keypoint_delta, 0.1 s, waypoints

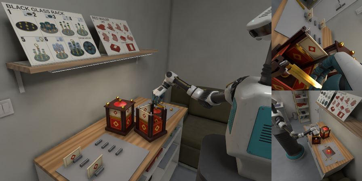R 167 488 1100, -15 97 16, -81 -3 -59, 10, tips 15 34 124, 23 58 126, 6 59 125, -10 43 56, -22 41 51. Base. Camera 724, 0 33 94, 100 0 0

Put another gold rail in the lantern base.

R502504501489499492505499503t503511496i499493498m500495498r500500500l500500500 B501500500
